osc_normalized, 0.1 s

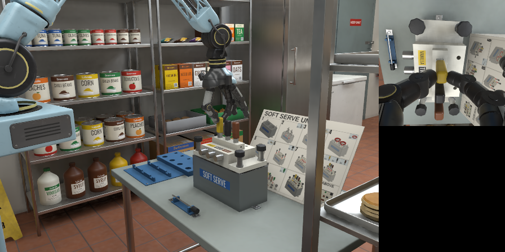R 702 -153 279, 6 1 -100, 98 -20 5, 12, tips 0 -19 175, 30 95 177, 0 16 177, -30 100 175. Base. Camera -203 -892 527, 69 68 -23, 70 -72 -3

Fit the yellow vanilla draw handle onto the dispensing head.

[0.000, 0.001, -0.019, 0.011, -0.006, 0.000, 1.00, 0.000, 0.000, 0.000, 0.000, 0.000, 0.000, 0.000, 0.000, 0.000, 0.000, 0.000, 0.000, 0.000, 0.000, 0.000]
